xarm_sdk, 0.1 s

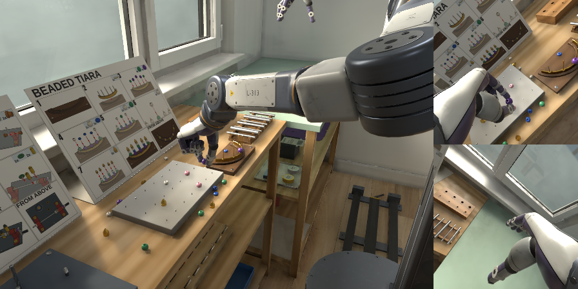R 431 -281 356, 0 0 -100, 100 0 0, 96, tips 15 -12 123, 21 106 124, 4 106 125, -13 107 122, -28 104 102. L 460 355 93, -3 -10 -99, -97 26 0, 3, tips 15 -34 124, 16 -59 126, 7 -44 68, -10 -41 61, -21 -40 55. Base. Camera 113 969 475, 41 -80 -44, -89 -45 -1
right.set_servo_cartesian([431.1, -281.0, 355.7, -180.0, 0.0, 90.0])
right.set_gripper_position(850)
right.move_thumb(14.9, -12.0, 123.1)
right.move_index(21.1, 105.7, 124.2)
right.move_middle(3.9, 106.3, 125.3)
right.move_ring(-12.5, 106.7, 121.6)
right.move_little(-28.1, 104.4, 102.2)
left.set_servo_cartesian([459.8, 354.5, 92.5, 179.9, -5.9, -105.0])
left.set_gripper_position(27)
left.move_thumb(15.2, -33.6, 124.3)
left.move_index(15.6, -59.4, 125.6)
left.move_middle(6.5, -44.0, 68.3)
left.move_ring(-9.5, -40.8, 60.8)
left.move_little(-21.0, -40.1, 54.8)
base.move(0.0, 0.0, 0.0)

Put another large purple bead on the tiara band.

left.set_servo_cartesian([455.8, 298.0, 101.6, 179.9, -6.0, -105.0])
left.set_gripper_position(0)
left.move_thumb(15.3, -38.9, 123.2)
left.move_index(15.9, -54.3, 124.2)
left.move_middle(6.4, -43.9, 68.7)
left.move_ring(-9.7, -40.0, 61.3)
left.move_little(-20.5, -39.7, 55.0)
base.move(0.0, -0.1, 0.0)
